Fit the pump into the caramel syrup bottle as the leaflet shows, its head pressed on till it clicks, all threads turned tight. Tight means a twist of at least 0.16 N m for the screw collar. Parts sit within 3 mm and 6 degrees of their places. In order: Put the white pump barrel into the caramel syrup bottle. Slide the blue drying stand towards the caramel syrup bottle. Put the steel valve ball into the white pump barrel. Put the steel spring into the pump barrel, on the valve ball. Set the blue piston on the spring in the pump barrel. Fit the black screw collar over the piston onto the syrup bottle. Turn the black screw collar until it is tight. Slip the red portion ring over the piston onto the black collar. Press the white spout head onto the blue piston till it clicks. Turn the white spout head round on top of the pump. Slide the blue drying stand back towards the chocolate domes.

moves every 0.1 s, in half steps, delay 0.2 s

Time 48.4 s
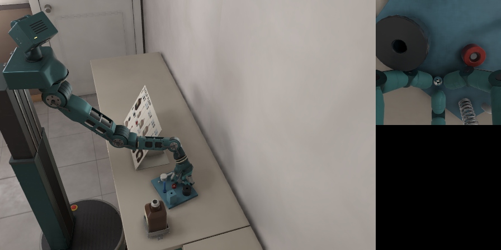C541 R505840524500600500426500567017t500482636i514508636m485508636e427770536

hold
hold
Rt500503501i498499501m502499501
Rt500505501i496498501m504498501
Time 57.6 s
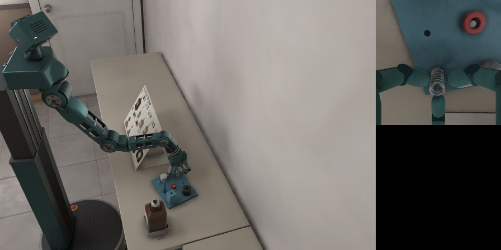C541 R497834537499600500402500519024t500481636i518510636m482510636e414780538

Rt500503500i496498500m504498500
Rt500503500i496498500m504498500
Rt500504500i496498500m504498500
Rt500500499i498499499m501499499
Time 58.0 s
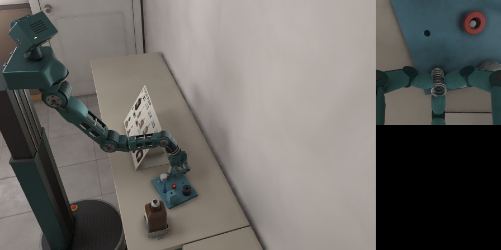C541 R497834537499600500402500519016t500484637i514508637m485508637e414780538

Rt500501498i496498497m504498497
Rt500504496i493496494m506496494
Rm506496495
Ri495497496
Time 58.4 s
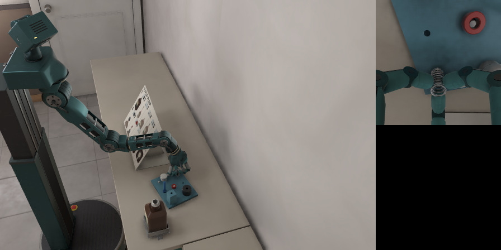C541 R497834537499600500402499519014t500485635i513507636m486508635e414780538

Rm505497497
hold
Rt500503498
R500494500
R500472500
R500444500
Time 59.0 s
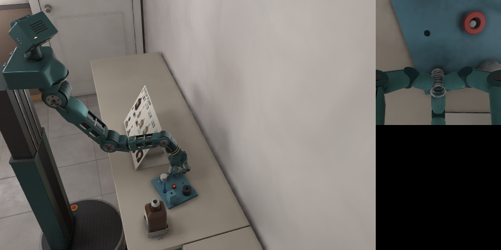C541 R497833537499600500402499519014t500485635i513507635m486508635e414780538

R500416500
R500400500
R500394500500502500500
R503394501
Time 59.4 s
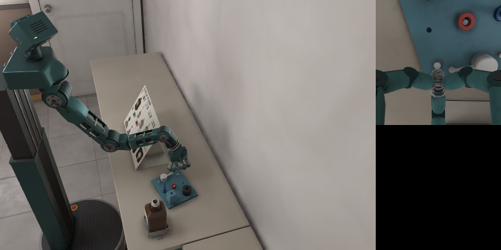C541 R497820537500600500402500520014t500485635i513507635m486508635e416778538

R501394502500504500500
R500394500
R499394498501504502500
R497396490501506502500
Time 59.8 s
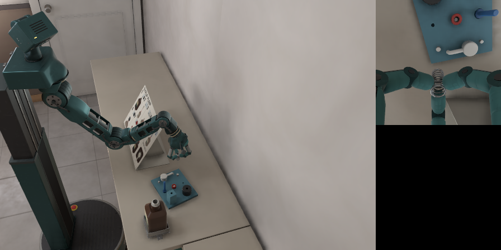C541 R497797537501600500402501522014t500485635i513507635m486508635e424772539

R491412464499512503500
R481436436498516501500
R474464412500522500500
R469490401501526502500
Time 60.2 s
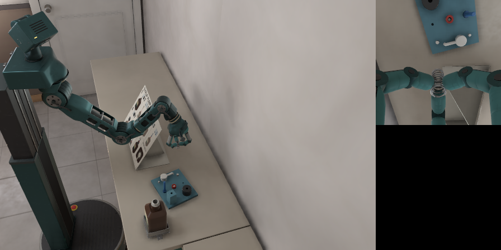C541 R496776532500600500404500528014t500485635i513507635m486508635e431765535

R469506397501528502500
R470512399500526500500
R469518401498526501500
R469524401498528501500
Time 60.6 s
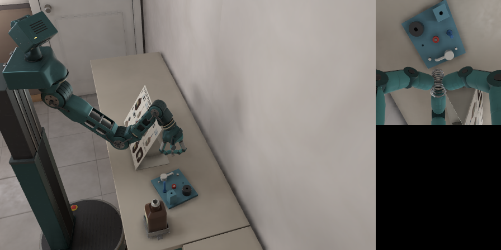C541 R488775508500600501412500548014t500485635i513507635m486508635e429766524

R469528401498528501500
R469528401500526500500
R471528401499526498500
R471528405500526500500
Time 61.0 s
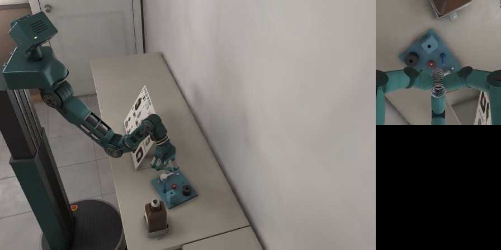C541 R482780487500600500424500565014t500485635i513507635m486508635e424769515

R473526413498524501500
R478520424498520501500
R482516442498516501500i495496497m505496497
R487510460499512498500i495496497m505496497
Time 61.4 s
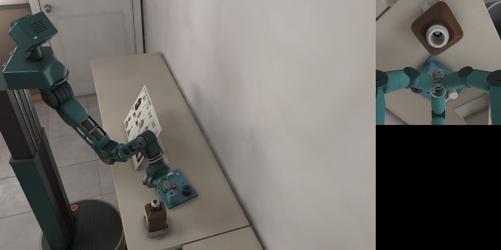C541 R476786468500600500436499577014t500485635i513507635m486508635e420769506

R494506479i495496497m505496497
Ri495496496m505496497
R500500500498500501500i495496496m505496497
Ri495496496m505496497
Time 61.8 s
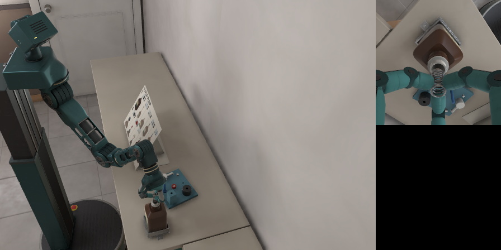C541 R474788462500600500440500580014t500485635i513507636m486508635e418769504

Ri495496497m505496497
R501502502i495496497m505496497
R499508503i495496497m505495497
R500514504i495496497m505495497
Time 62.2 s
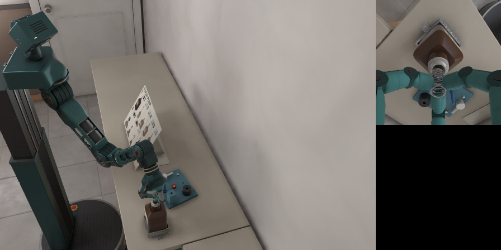C541 R474788462500600500441500580014t500485635i513507635m486508635e418769504

R501516502i495496496m505495496
R501518502i495496496m504495496
R500520500i495496496m504495496
R500524500i495496497m504495497
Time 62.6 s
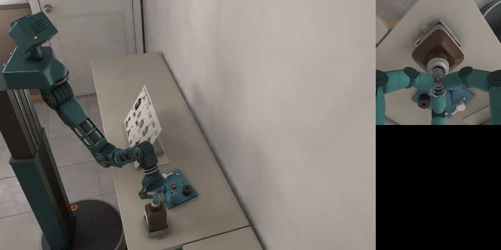C541 R474791463500600500441500580014t500485635i513507636m486508636e417771505

R498522501i495496497m504495497
R498516501i495496497m504495497
R500508500i495496496m504495496
Ri495496496m504495496
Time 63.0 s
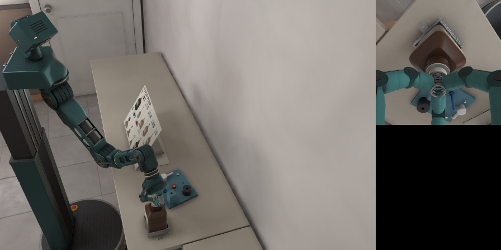C541 R474795463500600500440500580014t500485635i513507636m486508635e416772506

Ri495496497m504495497
Ri496496497m504495497
Rt500503499i497497498m503496498
R500500500500502500500t500501499i499499499m501499499
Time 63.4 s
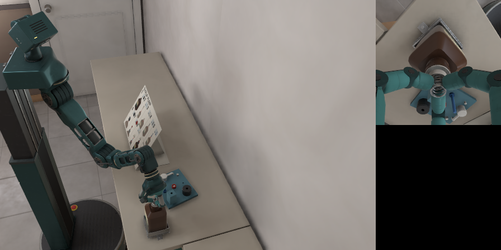C541 R474796463500600500440500580014t500485635i513507636m486508635e415773506

R500500500500506500500t500499500i501500500m499500500
Rt500498500
Rt500498500i501501500m499501500
Rt500498500i502501500m498501500
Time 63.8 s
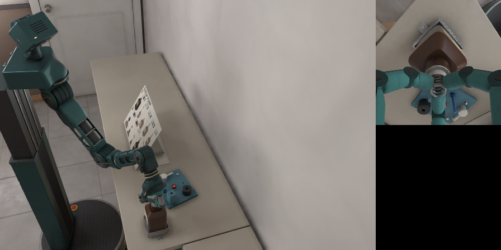C541 R474796463500600500443500582016t500484636i514508636m485509636e416772506

R500498500t500496500i503502500m496502500
Ri504502500m497502500
hold
R500488504t500502500i499500500m502499500
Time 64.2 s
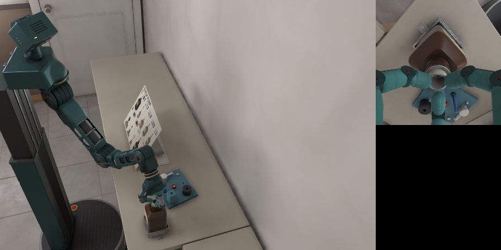C541 R474796463500600500443500582023t500480636i516509636m483510636e416772506

R501464511500502500500t500502501
R506468530500510500500m501499501
R510502560500520500500
R511534581501528502500
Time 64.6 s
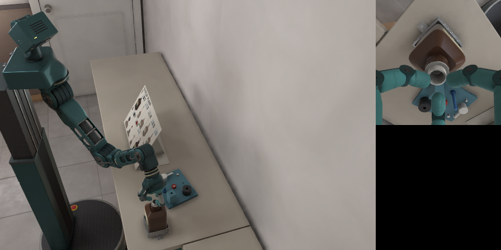C541 R474791464500600499444501583022t500481636i517510636m483510636e418771507

R513546585500530500500
R514550582500530500500
R513550581500528500500
R511548581500528500500
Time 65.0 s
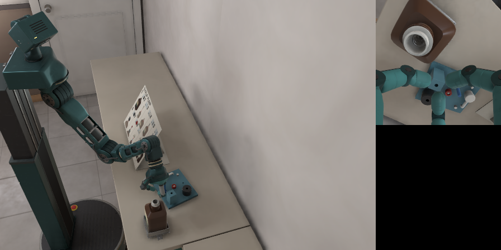C541 R477798481500600500462501592022t500481637i516509636m483510637e417776518

R511550581500528500500
R511546577500530500500
R511540568501530502500
R510534555501532502500
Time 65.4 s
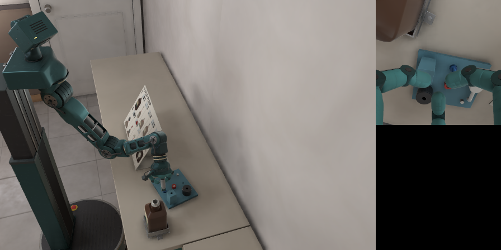C541 R480809498500600499482501598022t500481637i516509636m483510637e417778528

R506524539502532499500
R503514525502524499500
R503506510500510500500
hold
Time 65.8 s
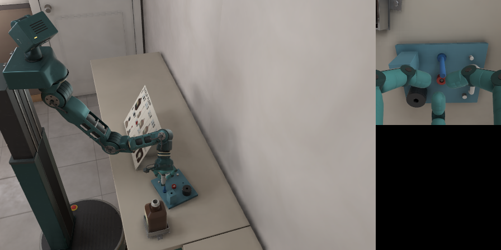C541 R481816510500600500507500600022t500481637i516509636m483510637e419776532

hold
hold
R498514501
R499532503
R499548503
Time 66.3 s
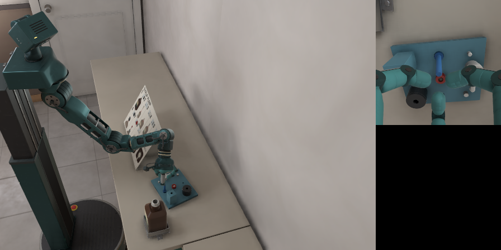C541 R482816510500600500507500600022t500481637i516509636m483510637e419776532

R501554502
R500548500
R500538500
R500526500
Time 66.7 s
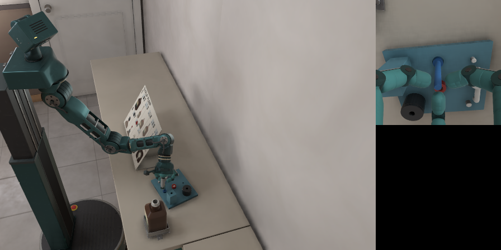C541 R481827510499600500507500600022t500481637i516509636m483510637e418778533

R500516500
R500506500
hold
Rt500502500i498499501m503498500
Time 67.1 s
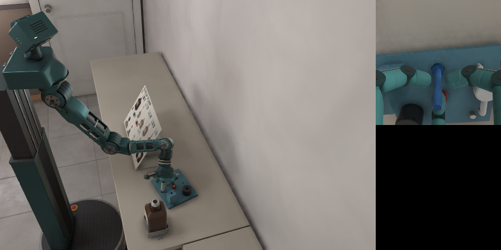C541 R481831510500600500507500600022t500481637i516509636m483510637e417778533

Rt500505500i496498501m505497500
Ri496498500
Rt500504500i495497500m505497500
Rt500504500i495497500m505497500
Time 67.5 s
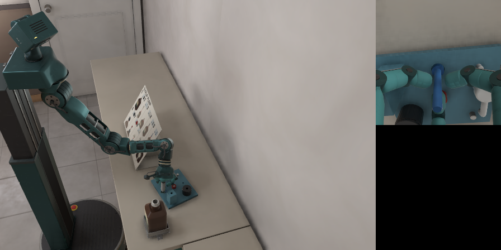C541 R481831510500600500507500600014t500485637i513508637m487508637e417778533

Rt500504500i496497500m505497500
Rt500500499i499500499m501499499
Rt500501498i497498497m503498497
Rt500503497i494497495m506497495
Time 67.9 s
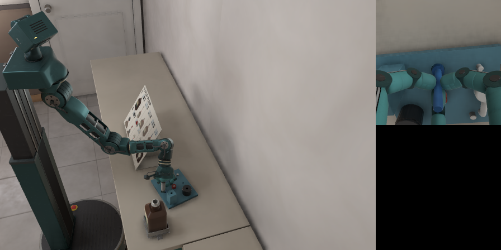C541 R481831510500600500507500600007t500488637i510506637m490506638e417778533

Rt500505497i493496495m507496495
hold
hold
R500470500500488500500
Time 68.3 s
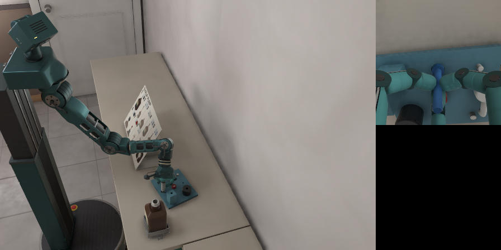C541 R481831510500600500507500600005t500488636i509505636m491505636e417778533

R500440500500474500500
R500414500500466500500
R500398500500464500500
R500388500500462500500
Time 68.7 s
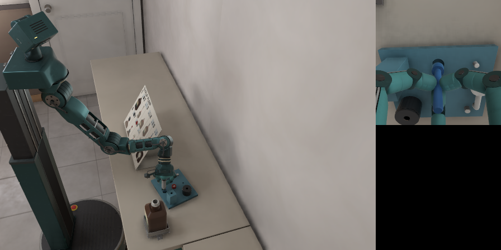C541 R481823510500600500495500600005t500488636i509505636m491505636e416779533

R500390500501460502500
R500392500501460502500
R502390499500462500500
R499392494500462500500
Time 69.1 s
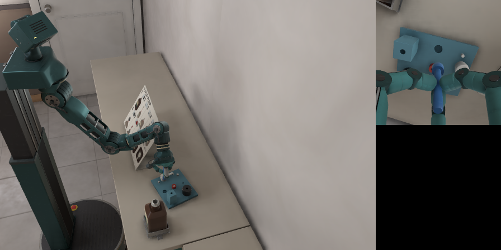C541 R481799510500600500467500594005t500488636i509505636m491505636e420775531

R496398484501464502500
R492428453501482502500
R489466419500506500500
R485500398500524500500
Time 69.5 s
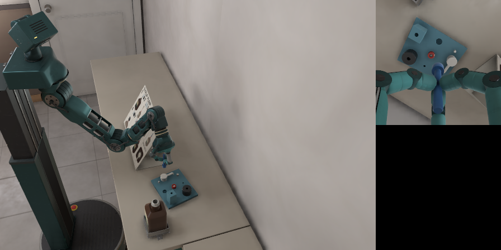C541 R481776506500600500443500582005t500488636i509505636m491505636e428768527

R484520392500534500500
R483526393500538500500
R484526396500540500500
R488524408498540501500
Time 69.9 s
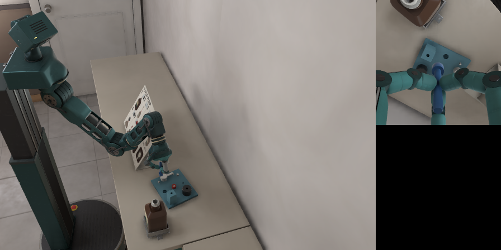C541 R478777486500600500460500591005t500488636i509505636m491505636e426766515

R489520419497540499500
R491516437497538499500
R492510457500536500500
R496504478500522500500
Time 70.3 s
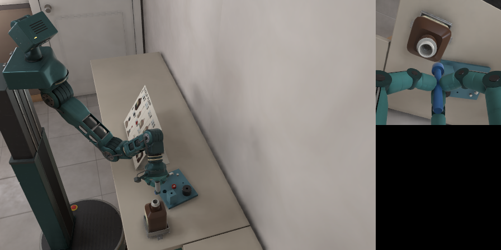C541 R475782467500600500488500599005t500488636i509505636m491505636e425764507

hold
hold
hold
hold
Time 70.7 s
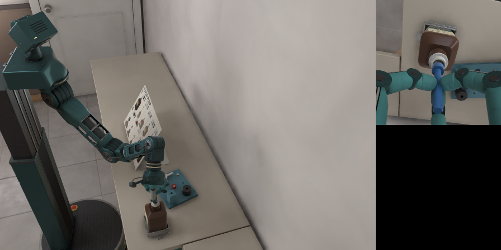C541 R474783462500600500502500600005t500488636i509505636m491505636e426762505

R501508502
R502516504
R502520504
R501520502
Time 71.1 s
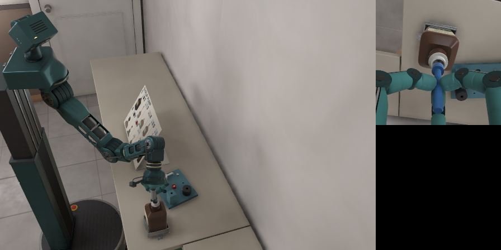C541 R474784463500600500502500600005t500488636i509505636m491505636e425763506

R500524500
R500526500
R499520498
R500512500
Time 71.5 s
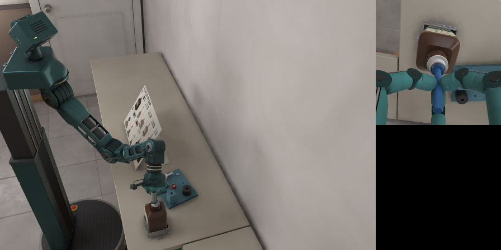C541 R475789463500600500501500600005t500488636i509505636m491505636e424765507

R500506500
hold
hold
hold
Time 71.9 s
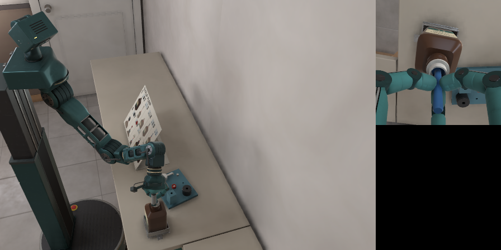C541 R475792463500600500501500600005t500488636i509505636m491505636e423766507

R500500500500504500500t500502499i497498498m503498498
R500500500500506500500t500500499i499500500m501500500
Rt500499500i501500500m499500500
Rt500498500i501501500m499501500
Rt500498500i502501500m498501500
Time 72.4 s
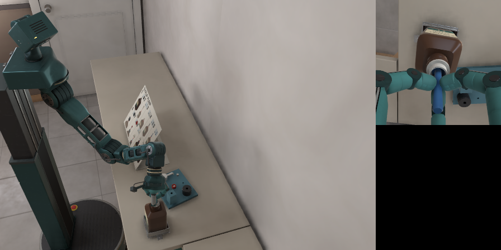C541 R475792463500600500504500600007t500487636i510506636m491505637e424765507

Rt500497500i503501500m498501500
Rt500495500i506503500m494504500
hold
hold
R500468500
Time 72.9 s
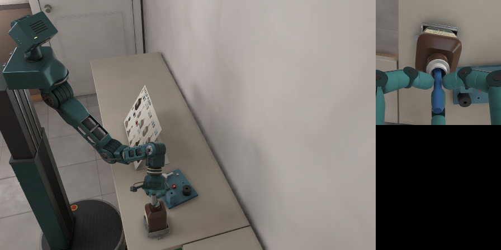C541 R475792463500600500504500600019t500481636i515509636m485509637e424765507

R501436502t500494501i506503500m494503500
R504414504500496500500t500488501i510506500m490506500
R509414513500490500500t500486505i514508506m486508506
R527458536500480500500t500486509i513507509m487507509
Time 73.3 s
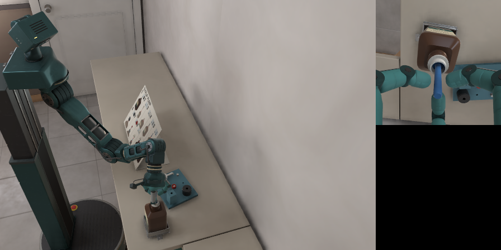C541 R475783463500600500504500600028t500477636i519511636m481511637e427761505

R544514557500474500500
R549554563500472500500t500496504i504502504
R545570560500474500500
R543576559500474500500
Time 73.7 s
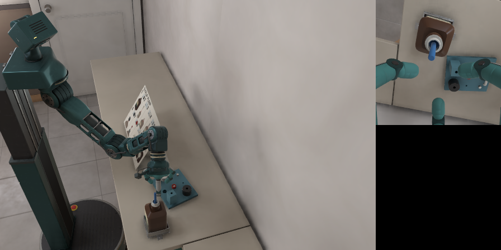C541 R481778471500600500488500599060t500461645i533519645m467519645e430760511

R544574557500474500500
R544574557499476498500
R544574557501476497500t500499500
R542574557502476499500
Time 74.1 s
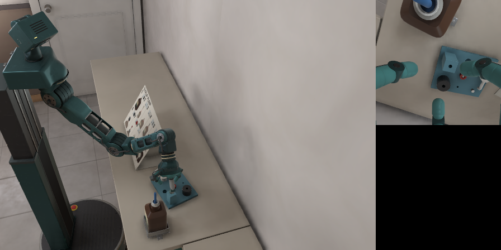C541 R491794484499600500469500595061t500461646i534520646m466519646e429765519

R542572557500476500500
R544574557499476498500
R543572555501476497500
R538564550501478497500
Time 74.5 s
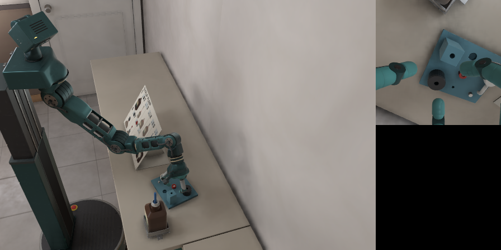C541 R500810496499600500453500588062t500461646i534520646m466519646e429766525

R535556543499480498500
R526544534499482498500
R519530524501486497500
R508516512
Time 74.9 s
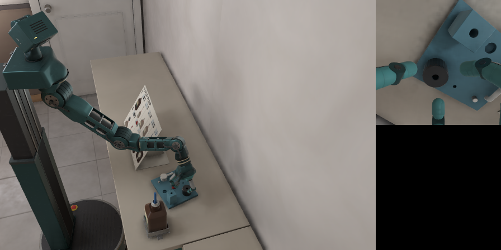C541 R508824507499600500439500579062t500461646i534520646m466519646e432763529

R504504503500498500500
hold
hold
R498514501
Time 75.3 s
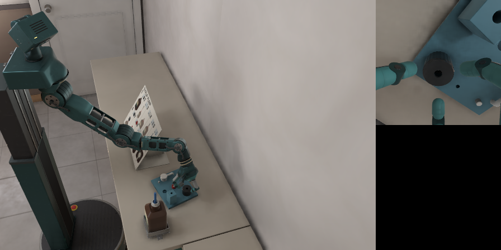C541 R510827509500600500435500576062t500461646i534520646m466519646e433762529

R496530500
R498536501
R500534500
R500526500
